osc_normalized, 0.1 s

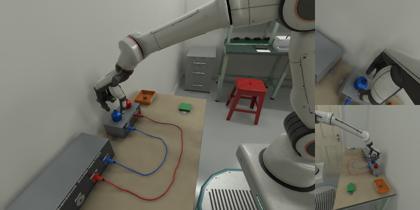R 720 -178 132, 0 0 -100, 96 -26 0, 32, tips 21 29 176, 22 104 178, 9 62 105, -14 57 94, -30 55 84. Base. Camera 473 321 521, 9 -80 -59, -100 -6 -6

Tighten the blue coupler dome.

[0.001, -0.002, -0.046, 0.000, 0.000, 0.000, 0.51, 0.000, 0.000, 0.000, 0.000, 0.000, 0.000, 0.000, 0.000, 0.000, 0.000, 0.000, 0.000, 0.000, 0.000, 0.000, 0.000, 0.000, 0.000]
